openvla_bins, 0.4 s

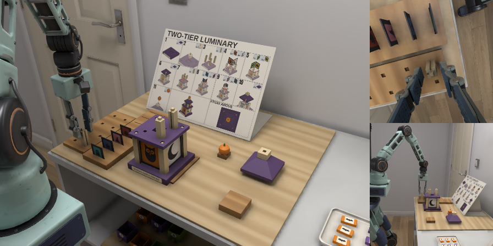R -312 15 1063, 3 85 52, -57 45 -69, 34. Base. Camera 1447, -3 -85 -53

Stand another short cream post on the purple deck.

128 132 131 128 128 128 63 128 128 128
